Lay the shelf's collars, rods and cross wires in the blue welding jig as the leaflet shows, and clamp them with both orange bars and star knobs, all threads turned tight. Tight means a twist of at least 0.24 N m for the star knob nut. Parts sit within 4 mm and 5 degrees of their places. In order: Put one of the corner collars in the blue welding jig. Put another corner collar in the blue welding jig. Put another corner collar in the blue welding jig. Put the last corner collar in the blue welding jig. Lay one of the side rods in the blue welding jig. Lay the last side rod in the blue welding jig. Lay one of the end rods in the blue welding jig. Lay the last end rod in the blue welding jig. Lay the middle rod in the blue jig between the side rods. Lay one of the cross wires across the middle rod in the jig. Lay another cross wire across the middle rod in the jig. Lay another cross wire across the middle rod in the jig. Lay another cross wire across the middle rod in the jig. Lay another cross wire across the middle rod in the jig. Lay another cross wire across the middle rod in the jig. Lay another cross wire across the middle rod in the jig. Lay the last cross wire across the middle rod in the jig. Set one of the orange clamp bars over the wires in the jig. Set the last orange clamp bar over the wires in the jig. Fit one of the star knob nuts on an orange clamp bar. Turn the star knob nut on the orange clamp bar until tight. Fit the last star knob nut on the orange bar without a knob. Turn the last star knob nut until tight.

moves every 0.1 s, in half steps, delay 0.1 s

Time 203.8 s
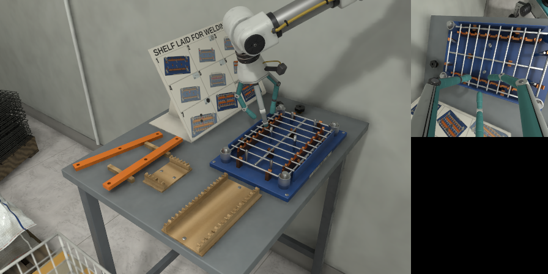C533 R530639486525596513414528458047t500470700i526515700m474515700e596539463

R357496459496566518500
R357496459498566517500
R359496458500568516500e394564466
R359496458501566518500
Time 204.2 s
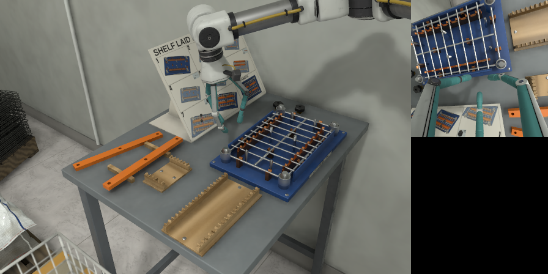C533 R504639478519598502402519494047t500470700i526515700m474515700e578553459

R358496456503564518500
R358496456505562517500
R358498456506558515500
R363502457508552514500
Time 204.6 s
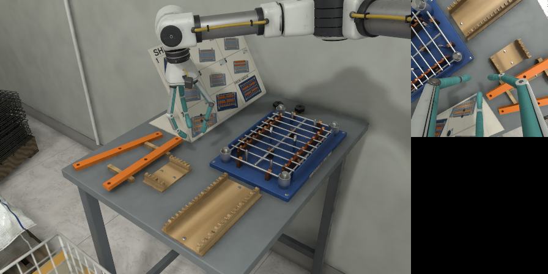C533 R478639472509600497406510532047t500470700i526515700m474515700e560560450

R373508459507546513500
R393522464507538511500
R416536470506530509500
R447548481506520507500
